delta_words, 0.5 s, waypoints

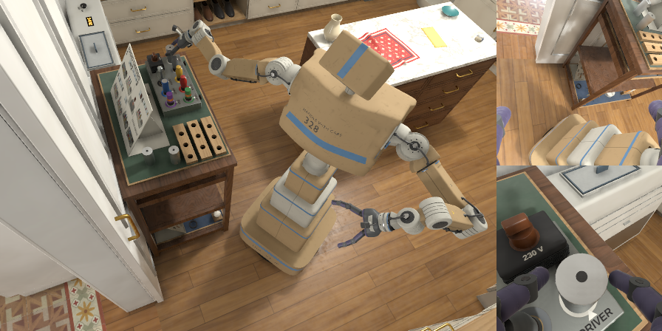R -302 1206 1429, -70 69 17, 23 -1 97, 56, tips 0 -37 146, 0 36 147. L 404 1076 443, -71 67 21, -16 -44 88, 126, tips 0 75 146, 0 -74 147. Base. Camera 2224, 7 85 52, 100 -8 0

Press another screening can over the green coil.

R up 43 tipaway 0 close 1t500500500i500500500 L right 0 tipaway 0 B500500500
